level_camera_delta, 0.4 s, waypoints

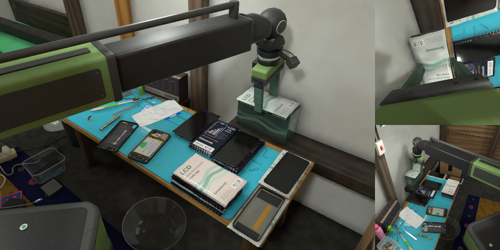R 232 507 786, 10 99 12, -64 15 -75, 81. Camera 635, -2 61 80, 100 3 0

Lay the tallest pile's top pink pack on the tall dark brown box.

R499498498500500500500
